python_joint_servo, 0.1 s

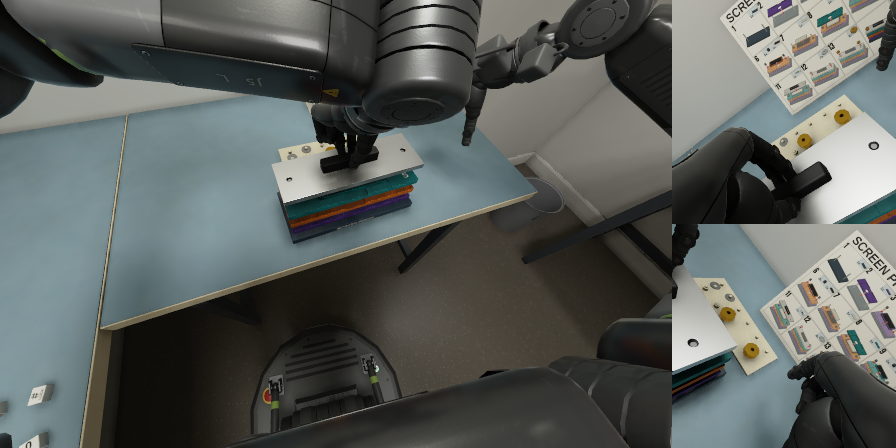R joints 111 73 -81 106 97 -68 0, 519 -315 112, 0 0 -100, 83 56 0, 71, tips 15 -12 123, 16 106 124, 6 43 74, -10 40 66, -22 39 59. L joints 128 -2 -91 101 -101 97 -69, 443 -108 134, 2 -2 -100, -98 -18 -2, 12, tips 15 -33 124, 24 -60 126, 6 -60 125, -10 -43 56, -22 -42 51. Torso joints 145. Base. Camera 179 -19 400, 47 -13 -87, -20 -98 4
right.servo_j([1.935, 1.278, -1.417, 1.858, 1.685, -1.187, 0.008])
right.gripper.move(0.071)
right.move_thumb(0.015, -0.012, 0.123)
right.move_index(0.016, 0.106, 0.124)
right.move_middle(0.006, 0.043, 0.074)
right.move_ring(-0.010, 0.040, 0.066)
right.move_little(-0.022, 0.039, 0.059)
left.servo_j([2.240, -0.027, -1.583, 1.756, -1.764, 1.693, -1.199])
left.gripper.move(0.012)
left.move_thumb(0.015, -0.033, 0.124)
left.move_index(0.024, -0.060, 0.126)
left.move_middle(0.006, -0.060, 0.125)
left.move_ring(-0.010, -0.043, 0.056)
left.move_little(-0.022, -0.042, 0.051)
torso.move(0.145)
base.move(0.000, 0.000, 0.000)

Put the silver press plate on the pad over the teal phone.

right.move_index(0.016, 0.105, 0.124)
right.move_little(-0.021, 0.039, 0.059)
left.servo_j([2.230, -0.028, -1.592, 1.764, -1.774, 1.688, -1.189])
left.gripper.move(0.000)
left.move_thumb(0.020, -0.062, 0.112)
left.move_index(0.021, -0.042, 0.119)
left.move_middle(0.006, -0.048, 0.119)
left.move_ring(-0.011, -0.042, 0.056)
left.move_little(-0.021, -0.041, 0.051)
